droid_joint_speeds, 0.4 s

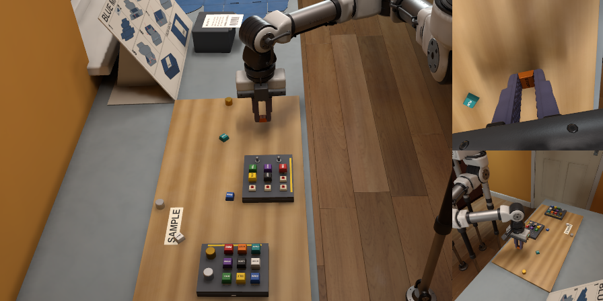R joints 87 80 -92 122 -99 94 123, 611 -175 53, 0 0 -100, -100 -3 0, 17. Torso joints 590. Base. Camera 570 855 885, 10 -73 -67, -99 -5 -9

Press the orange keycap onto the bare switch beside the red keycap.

[-0.15, 0.10, 0.01, 0.22, 0.11, -0.02, -1.50, 1.00, -0.002, 0.000, 0.000, 0.000]
